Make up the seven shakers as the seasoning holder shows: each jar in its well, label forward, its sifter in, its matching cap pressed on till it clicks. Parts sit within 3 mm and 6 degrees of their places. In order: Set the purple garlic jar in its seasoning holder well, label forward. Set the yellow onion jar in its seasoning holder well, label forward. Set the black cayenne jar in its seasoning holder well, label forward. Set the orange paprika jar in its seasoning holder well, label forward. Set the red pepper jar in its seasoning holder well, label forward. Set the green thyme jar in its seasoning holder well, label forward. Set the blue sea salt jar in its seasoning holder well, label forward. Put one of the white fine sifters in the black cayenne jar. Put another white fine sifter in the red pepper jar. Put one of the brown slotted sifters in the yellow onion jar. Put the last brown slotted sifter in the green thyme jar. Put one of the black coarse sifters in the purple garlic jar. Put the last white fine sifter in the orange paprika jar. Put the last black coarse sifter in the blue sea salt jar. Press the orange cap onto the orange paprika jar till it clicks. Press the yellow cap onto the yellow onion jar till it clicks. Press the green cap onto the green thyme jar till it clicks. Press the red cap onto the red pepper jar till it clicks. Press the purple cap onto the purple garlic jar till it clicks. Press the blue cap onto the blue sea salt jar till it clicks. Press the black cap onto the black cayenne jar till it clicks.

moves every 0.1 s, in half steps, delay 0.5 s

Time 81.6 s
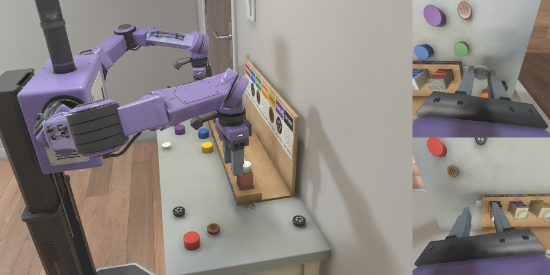C528 R508631450500600500470500595047e445569394 L490637599500600500504500600031e416580639

R487546481 L518514471
R496524494
hold
hold
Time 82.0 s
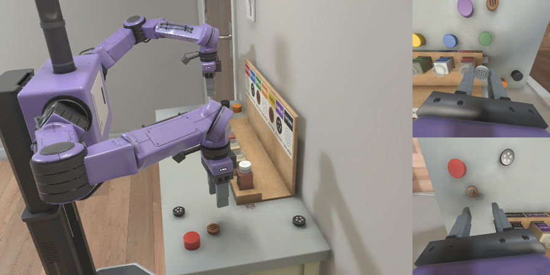C528 R497643434500600500470500595047e431583382 L499629583500600501504499600031e429572630

L500500498
hold
L500506500
L500518500
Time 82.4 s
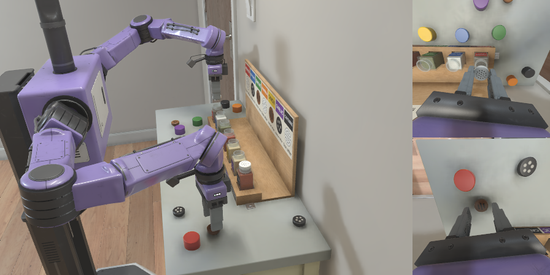C528 R494653428500600500470500595047e426590380 L503630575500600500504500600031e435572625

L500526500
L500526500
L500522500
L500522500
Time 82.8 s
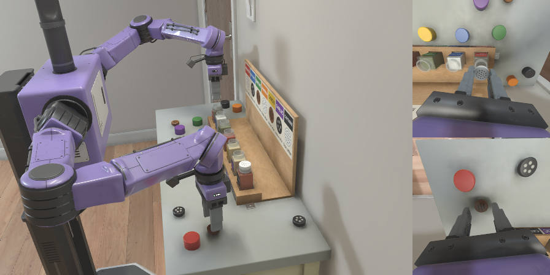C528 R494653428500600500470500595047e426590380 L503630575500600500504500600031e435572625

L498522500
L498524500
L500522500
L500522500
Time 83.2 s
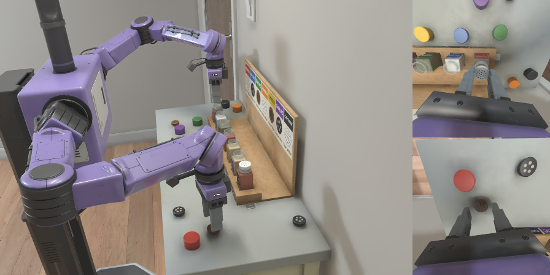C528 R494653428500600500470500595047e426590380 L503634575500600500504500600031e436573625

L500520500
L500510500
L500506502
hold
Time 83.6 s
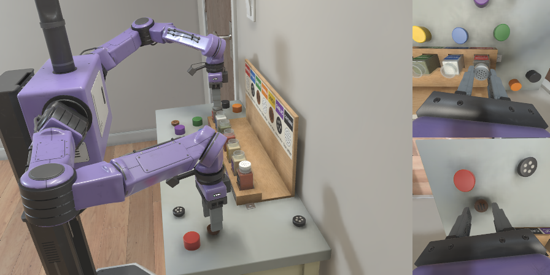C528 R494653428500600500470500595047e426590380 L503637575501600500504500600031e436574626

hold
hold
R500516502
R502532500
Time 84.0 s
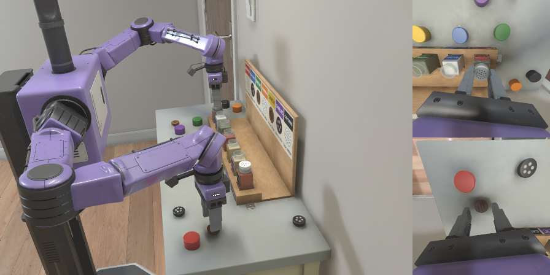C528 R494653428500600500470500595047e426590380 L503637575501600500504500600031e436574626

R502536500
R502524500 L500506500
R500512502500500498500
R500506502
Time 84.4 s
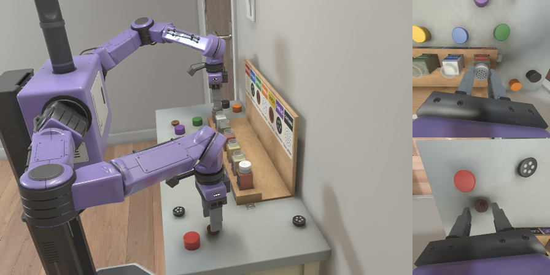C528 R494653428500600500470500595047e426590380 L503637575501600500504500600031e436574625

hold
hold
hold
R502500500500500500460 L500506500500500502516
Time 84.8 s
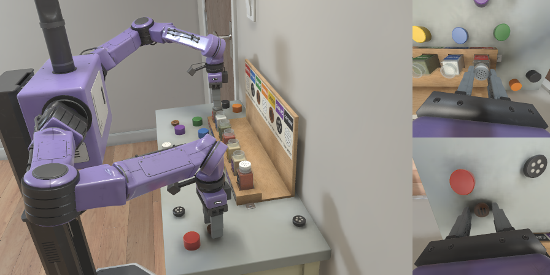C528 R494659428500600500470500595047e427590380 L503637575501600500504500600031e436574625

R502500500500500500460
R502500500500500500460
R500500500500500500490
R498488500500500500490 L498486500
R498470502500500500490 L500466500e496492500
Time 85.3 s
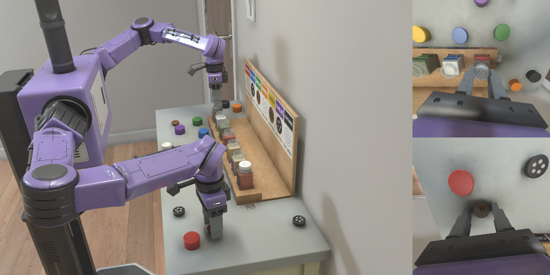C528 R494659428500600500470500595047e426590380 L503637575501600500504500600031e436574625

R505448520 L492452503e490490505
R511434545 L478448508
R519426575e556442526 L453464513
R523428595 L423490523
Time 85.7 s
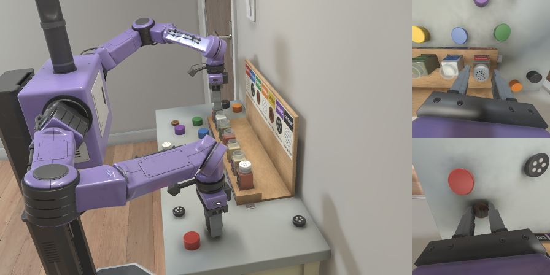C528 R494659428500600500470500595032e426590380 L503638575500600500504500600047e436574625

R526436606 L402520529
R526442612 L390542532
R528446614 L388556530
R528450616e570436579 L390564528e411556548
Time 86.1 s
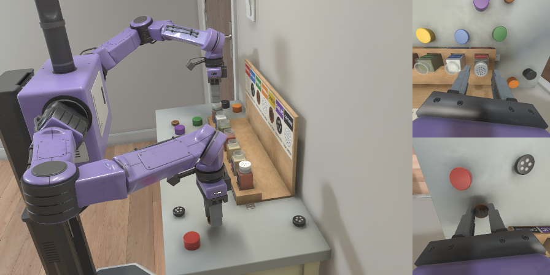C528 R495652431500600500470500595032e428587381 L502631575500600500504500600047e434572626

R530456616e566446586 L396572525
R530460618e563456592 L404578525
R533466620e559462596 L421574522
R533468620e553470601 L447562514
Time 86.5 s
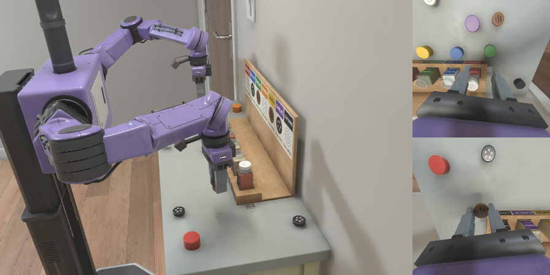C528 R500639449500600499470501595032e442573390 L486632580501600500504500600047e422574635

R533478620e549478603 L470544506
R532490616e543488603
R527506596e536500588
R519520567e526510560
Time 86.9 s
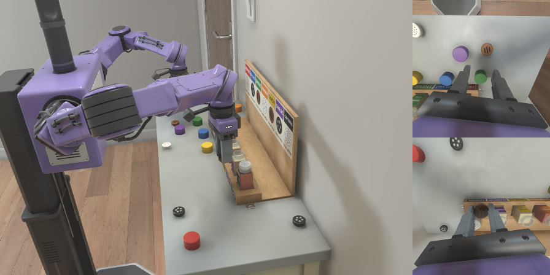C528 R505631471500600499470501595032e454562406 L467645585501600500504500600047e406584643

R511522535
R505516512
R502506502
L500500500
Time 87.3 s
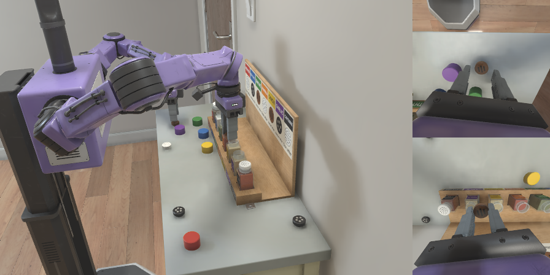C528 R511626493500600499470501595032e464558425 L459653587500600500504500600047e399589644

hold
hold
hold
hold
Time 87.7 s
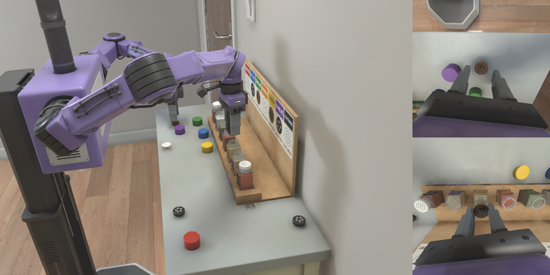C528 R513630502500600500470500595032e467559433 L460654587500600500504500600047e399590644

R502498498
R502498498
hold
hold
